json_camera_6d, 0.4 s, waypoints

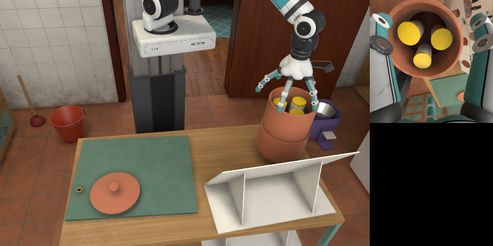R 354 -99 1043, -2 74 68, -91 27 -31, 158, tips 0 -101 140, 96 -31 140, 59 82 140, -59 81 140, -96 -31 140. Base. Camera 922, 1 -74 -67
{"arm": {"position": [0.354, -0.099, 1.043], "rotation": [0.408, 0.623, -0.667, -0.913, 0.266, -0.310], "gripper": 0.158, "thumb": [0.000, -0.101, 0.140], "index": [0.096, -0.031, 0.140], "middle": [0.059, 0.082, 0.140], "ring": [-0.059, 0.081, 0.140], "little": [-0.096, -0.031, 0.140]}, "base": [0.000, 0.000, 0.000]}

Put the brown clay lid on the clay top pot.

{"arm": {"position": [0.309, -0.091, 1.028], "rotation": [0.408, 0.616, -0.674, -0.913, 0.261, -0.314], "gripper": 0.158, "thumb": [0.000, -0.102, 0.140], "index": [0.097, -0.031, 0.140], "middle": [0.059, 0.082, 0.140], "ring": [-0.060, 0.081, 0.140], "little": [-0.096, -0.031, 0.140]}, "base": [0.000, 0.000, 0.000]}
